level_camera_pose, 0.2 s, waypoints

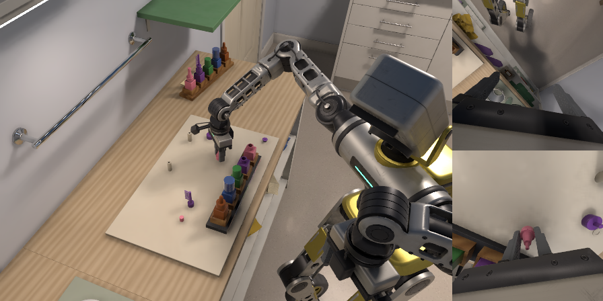R -9 995 978, 0 100 0, -37 0 93, 28. L 216 633 308, 0 100 0, 35 0 -94, 110. Base. Camera 1837, 1 70 71, 100 -1 0
R498749494500600500463500593028 L554658327500600500535500406110 B500500500

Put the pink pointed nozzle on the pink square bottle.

R500740494500600500439500579017
